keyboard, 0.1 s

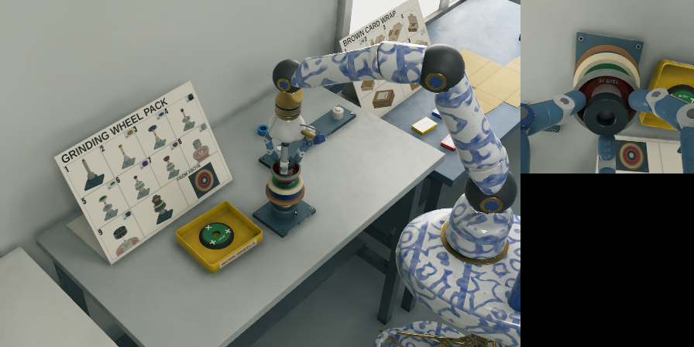R 65 1099 1220, 0 100 0, -92 0 -39, 46, tips 0 -31 147, 27 15 146, -27 15 147. Base. Camera 2140, 0 68 73, 100 0 0

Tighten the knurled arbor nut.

> q13
